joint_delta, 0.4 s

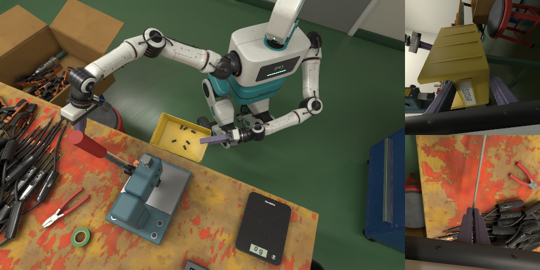R joints 35 124 -50 55 -70 74 -100, 143 -868 859, 10 -40 -91, 67 -64 36, 4. L joints 62 -14 -94 73 -47 16 -144, 268 -398 691, -25 -95 -18, -24 24 -94, 68. Torso joints 84. Camera 687 -640 1659, -41 23 -88, 38 92 6

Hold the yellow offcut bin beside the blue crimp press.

R535577447624508512602497 L490502507500500503491490
